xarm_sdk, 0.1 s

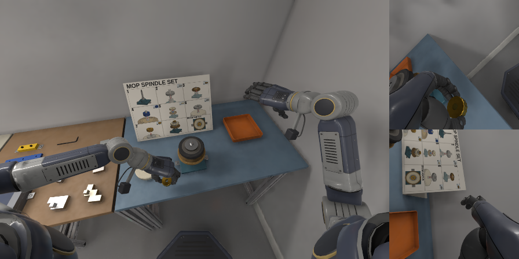R 562 -277 260, 59 -20 -78, 54 82 20, 96, tips 15 -36 106, 21 130 107, 4 130 108, -13 131 104, -31 125 83. L 341 111 61, -1 0 -100, -4 100 0, 33, tips 15 -22 124, 24 -69 125, 6 -70 125, -10 -43 56, -22 -42 51. Base. Head 0 49. Camera 112 0 636, 66 0 -75, 0 -100 0
right.set_servo_cartesian([561.6, -277.5, 260.2, 166.0, 36.3, 138.3])
right.set_gripper_position(850)
right.move_thumb(15.2, -36.5, 106.4)
right.move_index(21.1, 130.0, 107.2)
right.move_middle(3.8, 130.3, 108.3)
right.move_ring(-12.7, 130.7, 104.4)
right.move_little(-31.0, 125.0, 83.1)
left.set_servo_cartesian([340.5, 111.0, 61.0, 179.7, -0.4, -177.5])
left.set_gripper_position(290)
left.move_thumb(14.7, -21.9, 124.3)
left.move_index(23.8, -69.4, 125.4)
left.move_middle(6.2, -69.8, 125.2)
left.move_ring(-10.0, -43.4, 55.8)
left.move_little(-21.9, -41.7, 51.0)
base.move(0.0, 0.0, 0.0)
head.move(-0.1, 48.8)

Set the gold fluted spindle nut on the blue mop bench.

right.set_servo_cartesian([561.4, -277.4, 260.3, 166.0, 36.3, 138.3])
right.move_thumb(14.6, -36.2, 106.2)
right.move_index(21.1, 130.2, 107.1)
right.move_middle(3.9, 130.3, 108.5)
right.move_ring(-12.6, 130.0, 104.9)
right.move_little(-31.0, 125.3, 83.3)
left.set_servo_cartesian([340.8, 111.0, 38.2, 179.9, 0.1, -179.9])
left.set_gripper_position(156)
left.move_thumb(17.7, -48.4, 116.3)
left.move_index(21.8, -55.4, 121.5)
left.move_middle(6.2, -58.4, 121.2)
left.move_ring(-10.1, -43.7, 55.6)
left.move_little(-21.5, -41.7, 51.0)
head.move(-0.1, 48.7)
